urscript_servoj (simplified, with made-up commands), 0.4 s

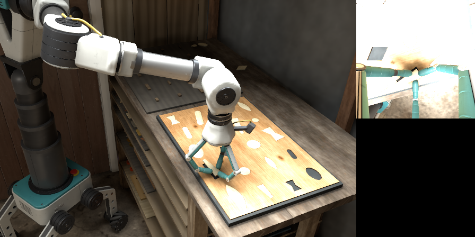R joints 86 128 -101 86 97 -72 126, 21 -835 12, 4 1 -100, -98 -19 -4, 19, tips 0 -16 167, 13 7 167, -14 8 167. Torso joints 337. Base. Camera -651 -1197 716, 67 49 -56, 59 -81 0
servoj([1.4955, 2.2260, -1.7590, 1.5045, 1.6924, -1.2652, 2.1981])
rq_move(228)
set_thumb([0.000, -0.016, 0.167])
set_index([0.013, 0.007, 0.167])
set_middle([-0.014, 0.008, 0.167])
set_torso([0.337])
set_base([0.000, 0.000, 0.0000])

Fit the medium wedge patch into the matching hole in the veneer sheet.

servoj([1.4946, 2.2268, -1.7596, 1.5112, 1.6908, -1.2629, 2.2039])
rq_move(250)
set_thumb([0.000, -0.013, 0.166])
set_index([0.013, 0.006, 0.167])
set_middle([-0.012, 0.005, 0.165])
